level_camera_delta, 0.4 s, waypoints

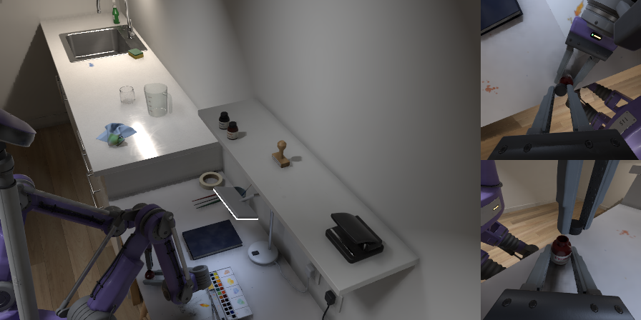R -326 1418 1182, -85 41 33, 36 0 93, 37. L -321 1350 1195, 0 100 0, 11 0 -99, 24. Camera 1436, 1 59 81, 100 -1 0

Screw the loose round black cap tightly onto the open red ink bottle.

R500500500500500500463 L496508486500493500476
